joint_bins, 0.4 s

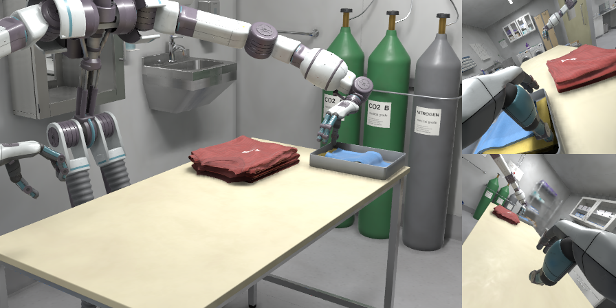R joints 45 77 -42 67 153 -79 -103, 577 -609 183, 17 46 -87, 30 81 50, 60, tips 21 18 153, 30 98 155, 6 98 155. L joints 87 49 -108 30 -16 91 69, 695 547 82, -9 -34 -93, -19 93 -32, 111, tips 21 8 153, 30 -124 155, 6 -124 155. Torso joints 531. Base. Camera 2035 -1505 764, -64 71 -29, 74 67 0

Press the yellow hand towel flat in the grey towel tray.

128 128 128 128 128 128 128 129 128 128 128 128 128 128 128 128 128 125 126 129 125 129 128 126 239 128 128 128 128 128 128 128 128 128 128 128 128 128
